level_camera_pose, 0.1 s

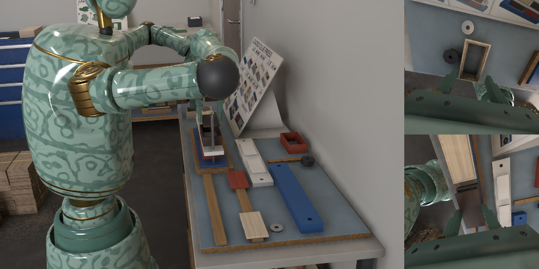R 3 424 1122, 0 100 0, 100 0 9, 47. L -61 498 1486, 0 100 1, 5 1 -100, 63. Base. Camera 572, -2 39 92, 100 5 0
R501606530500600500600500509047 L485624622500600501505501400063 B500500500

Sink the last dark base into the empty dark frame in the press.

R501608530500600501600500509040
